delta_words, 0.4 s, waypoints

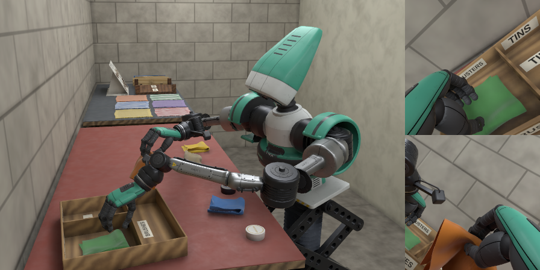R -180 436 1261, -57 70 -44, -56 -72 -42, 0, tips 15 40 123, 21 55 125, 4 53 125, -13 50 122, -27 51 110. L -243 563 1031, -14 99 -5, 93 15 33, 29, tips 15 -25 124, 21 -69 125, 4 -69 125, -12 -70 121, -28 -71 110. Base. Camera 641, 0 28 96, 100 0 0

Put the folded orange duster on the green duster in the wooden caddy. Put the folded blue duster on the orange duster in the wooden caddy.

R left 8 near 15 tipaway 0t502518492i499489496m501494497r500500499l500500500 L right 63 up 84 near 34 tipnear 1 cw 5 tipleft 3 open 1t500500500i500501500m500501500r500500500l500500500 B500500500
